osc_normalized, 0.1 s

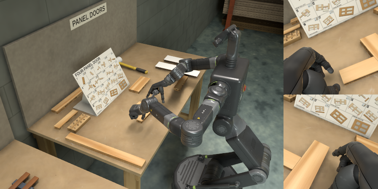R 415 118 64, 2 32 -95, 100 -4 0, 71, tips 15 -12 123, 16 104 124, 7 44 74, -10 40 66, -22 39 59. L 424 331 65, -2 -32 -95, -100 5 0, 14, tips 15 -26 125, 15 -68 125, 6 -44 74, -10 -40 66, -21 -39 60. Base. Camera -135 1474 1100, 35 -74 -57, -90 -44 1

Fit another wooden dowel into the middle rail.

[0.000, 0.000, 0.000, 0.000, 0.000, 0.000, -0.48, 0.000, 0.000, 0.000, 0.000, 0.000, 0.000, 0.000, 0.000, 0.000, 0.000, 0.000, 0.000, 0.000, 0.000, 0.000, -0.007, -0.028, 0.031, 0.029, 0.001, -0.028, 0.69, 0.000, 0.000, 0.000, 0.000, 0.000, 0.000, 0.000, 0.000, 0.000, 0.000, 0.000, 0.000, 0.000, 0.000, 0.000, 0.000, 0.000, 0.000]
